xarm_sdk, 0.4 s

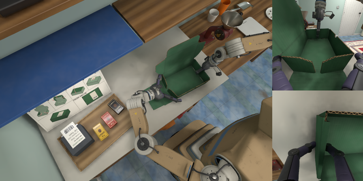R 458 -144 876, 15 12 -98, 10 99 14, 5, tips 0 -11 144, 0 10 146. L 480 63 901, -10 -97 -24, -99 10 0, 126, tips 0 101 127, 0 -102 129. Base. Camera 249 485 1874, 31 -22 -93, -57 -82 0
right.set_servo_cartesian([458.1, -144.2, 876.3, 172.1, 8.1, 173.4])
right.set_gripper_position(35)
right.move_thumb(0.0, -11.4, 144.5)
right.move_index(0.0, 10.5, 145.9)
left.set_servo_cartesian([479.6, 63.0, 900.9, -179.8, -76.0, -96.2])
left.set_gripper_position(850)
left.move_thumb(0.0, 101.1, 126.7)
left.move_index(0.0, -102.1, 128.7)
base.move(0.0, 0.0, 0.0)

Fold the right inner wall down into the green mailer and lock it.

right.set_servo_cartesian([458.2, -144.4, 875.8, 172.1, 8.1, 173.4])
right.set_gripper_position(0)
right.move_thumb(0.0, -7.1, 142.8)
right.move_index(0.0, 4.7, 143.8)
left.set_servo_cartesian([480.0, 60.7, 900.8, -179.9, -76.0, -95.9])
left.move_thumb(0.0, 100.9, 127.0)
left.move_index(0.0, -102.2, 127.9)
base.move(0.0, -0.1, 0.0)
